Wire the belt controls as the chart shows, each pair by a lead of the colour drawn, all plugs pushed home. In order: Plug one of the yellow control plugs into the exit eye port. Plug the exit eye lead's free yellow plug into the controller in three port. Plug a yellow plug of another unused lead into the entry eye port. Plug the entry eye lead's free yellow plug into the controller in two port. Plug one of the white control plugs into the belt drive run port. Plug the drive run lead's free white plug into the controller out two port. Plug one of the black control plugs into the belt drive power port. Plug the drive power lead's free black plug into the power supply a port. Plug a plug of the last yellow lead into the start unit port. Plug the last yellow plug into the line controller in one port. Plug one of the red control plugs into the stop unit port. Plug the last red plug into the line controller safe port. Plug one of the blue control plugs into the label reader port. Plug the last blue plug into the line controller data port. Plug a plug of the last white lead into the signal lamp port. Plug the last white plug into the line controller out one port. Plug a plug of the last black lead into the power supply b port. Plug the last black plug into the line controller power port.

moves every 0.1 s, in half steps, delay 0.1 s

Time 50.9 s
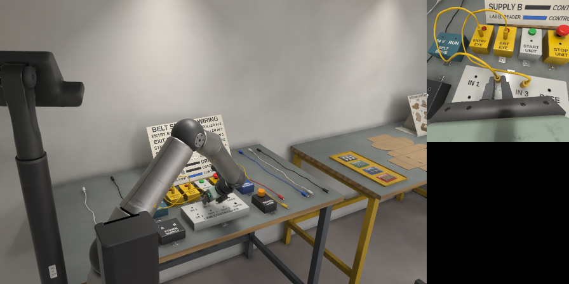C523 R496703575452574547571501570013e484597497

R500522500
hold
R500508500
R500502500
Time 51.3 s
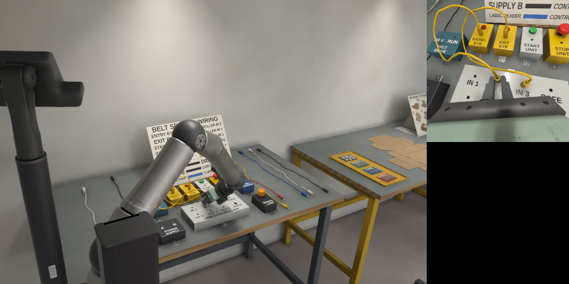C523 R496705575452574547571501570013e484598497

hold
hold
R500502498500500500523
hold
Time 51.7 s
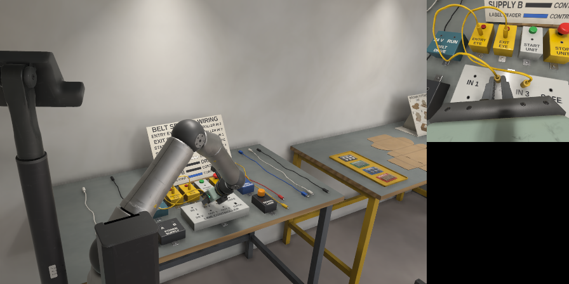C523 R496705575453575547571501570014e484598497

R500500500
hold
R502494498
R509482491
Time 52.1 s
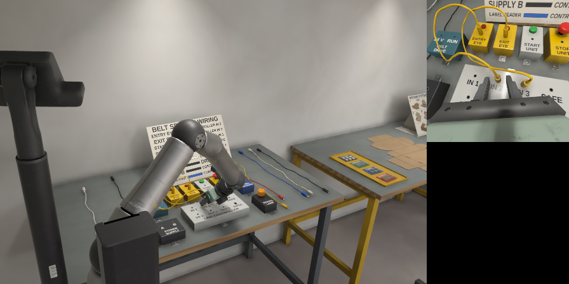C523 R496705575453575547571501570036e484597497

R517464483
R522442478
R520420481
R509404489
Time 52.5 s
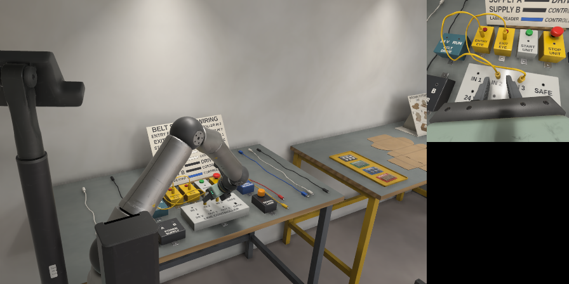C523 R500694571453575547571501570036e481591491

R502392496
R498380500
R478386498500492500500
R444406496498480498500
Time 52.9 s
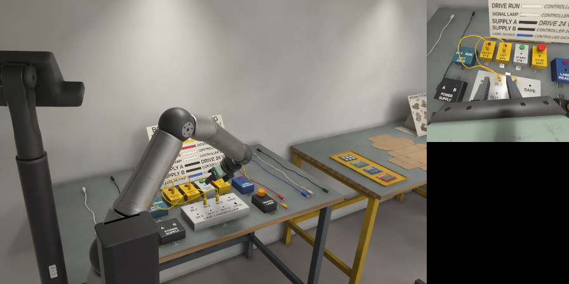C523 R500669570453575547571501571036e473582483

R416436499496464496500
R401466504496448496500
R399488508496436494500
R403498512497432492500
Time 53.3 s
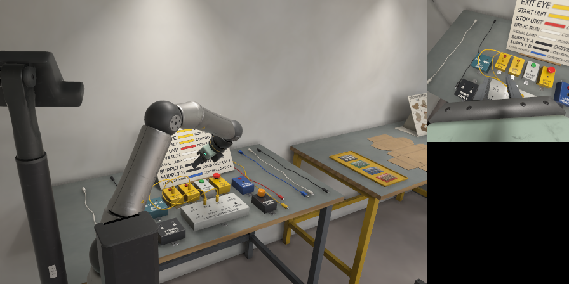C523 R482657570443577528545500589036e467581485

R407502515497434490500
R413504515499434488500
R417506515501434486500
R416510519501434484500
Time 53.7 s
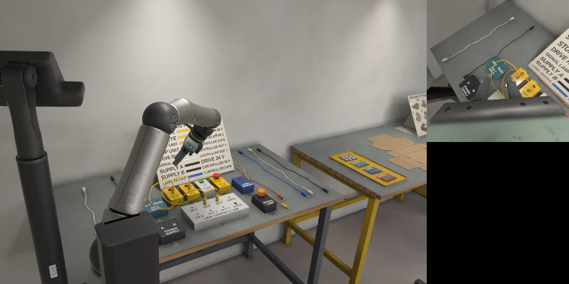C523 R461658573444583497494500600036e462585495

R416510521503434482500
R418512522507436483500
R418512522511436483500
R418514522516438481500
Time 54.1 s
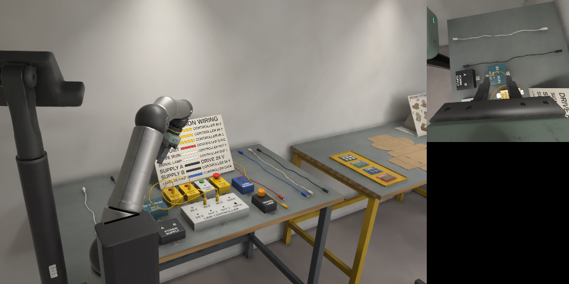C523 R443660578463590476446500584036e453590505

R416514523518438481500
R416516525522438482500
R415518529525442484500
R411518529531444486500
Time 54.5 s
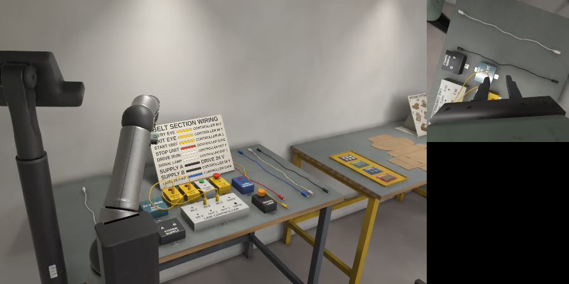C523 R424664584488597478413500550036e441591508

R409520531535444489500
R407524531539446491500
R405526535543448495500
R403528536544452500500
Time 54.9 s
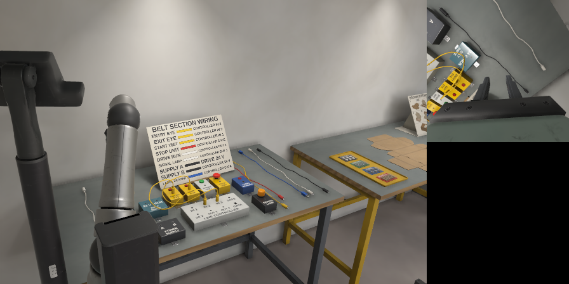C523 R404669591500600504400500509036e432589505

R403534538548456504500
R402538540550462508500
R404540541547466510500
R406546541545472514500
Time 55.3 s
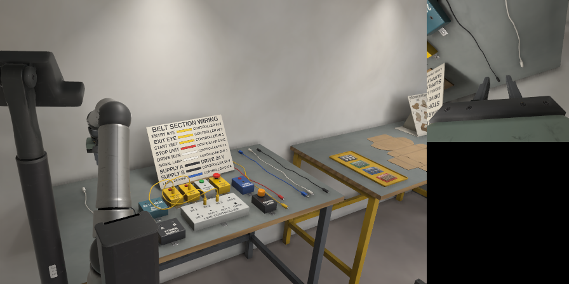C523 R381676599491592537403500476036e426588504

R412556541543476515500
R419566540541480517500
R431572533535486517500
R452570524525490514500
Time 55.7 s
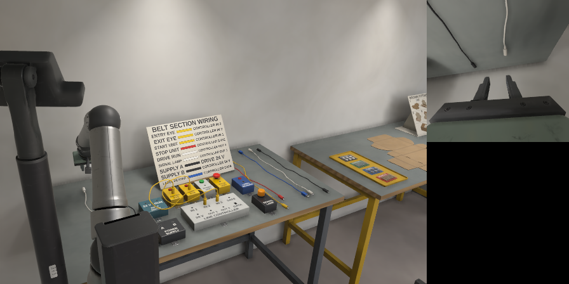C523 R362689608473575560409500459036e412595508

R472560518517494509500
R491550511
R498534504
R502520502
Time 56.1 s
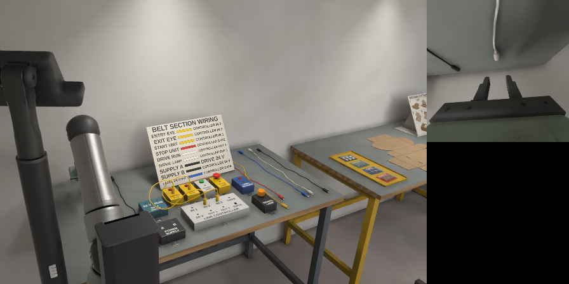C523 R356702611466567566411500455036e400603509

hold
R500502500
hold
hold
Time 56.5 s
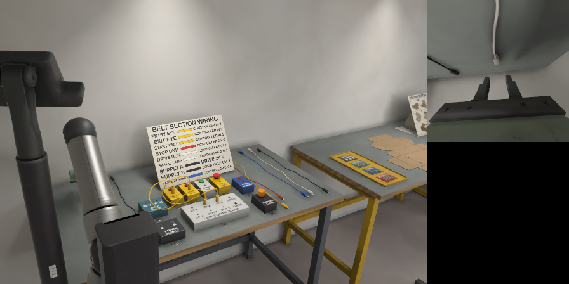C523 R356704611467567566411500455036e399603509

hold
R502524502506502502490e478516502
R502546502512502505500e454534500
R500548500510502505500e454536500
R500536500e470530502
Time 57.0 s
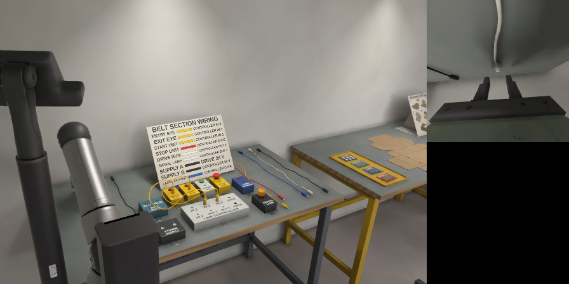C523 R356711611466562571410500456036e393609509

R500526500
R500518500
R500508500
hold
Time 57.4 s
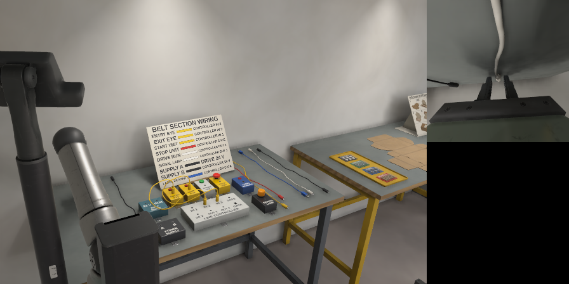C523 R357715611466562571410500456026e390612510

hold
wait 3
R500500500500500500474
hold
hold
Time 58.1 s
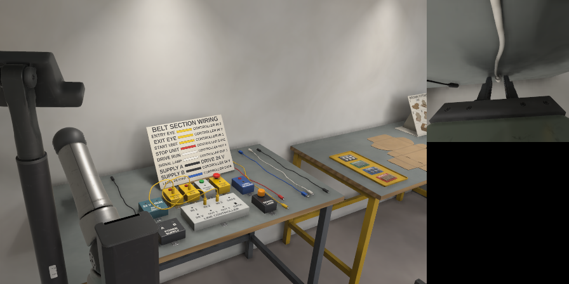C523 R357715611466562571410500457013e390612510

hold
R500492498
R500476498
R506450494496506500500
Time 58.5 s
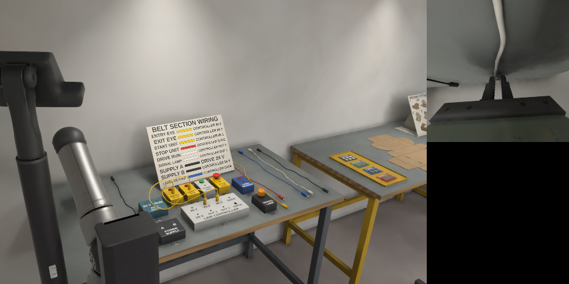C523 R356713611466562571410500457013e391610509

R517426489488520495500
R528414482481532492500
R536418475475542492500
R546428472470548494500
